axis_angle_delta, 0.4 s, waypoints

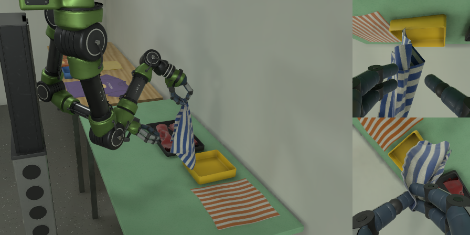R 517 -18 396, 40 6 -92, -80 52 -31, 0, tips 0 -5 143, 12 6 145, -12 6 145. L 418 61 199, 84 -32 -45, 35 94 -2, 35, tips 0 27 145, 12 -25 147, -12 -25 147. Base. Camera -65 -1379 1014, 34 84 -43, 93 -36 3

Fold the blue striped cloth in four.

right position: 0.6 0.2 0.1; rotation: 0.65 -0.23 -0.72 12.4; thumb: 0.0 1.0 -0.5; index: 0.0 -0.9 -0.4; middle: 0.0 -0.8 -0.4
left position: 0.5 -2.2 0.1; rotation: 0.08 -0.13 0.99 12.8; gripper: 3.3; thumb: 0.0 -0.1 0.0; index: 0.0 0.1 0.0; middle: 0.0 0.1 0.0
base: 0.0 0.0 0.0
